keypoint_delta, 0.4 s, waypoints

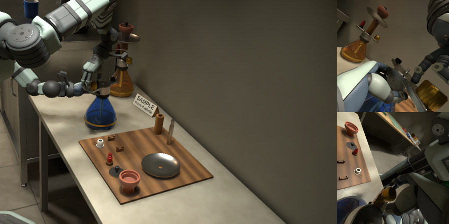R -203 633 1343, 0 100 0, -52 0 -85, 45, tips 12 10 104, 20 68 105, 5 68 105, -8 34 55. L -170 678 1396, 92 0 -40, -40 1 -92, 50, tips 13 -6 104, 18 -69 106, 4 -69 105, -10 -67 102. Base. Camera 834, 7 46 88, 99 -15 0

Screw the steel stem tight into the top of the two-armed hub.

R504490500498500496502500504t501500501i499500500m500500501r500500500 L499504499507504515495505489t500462491i498519497m499511497r500506499 B500500500
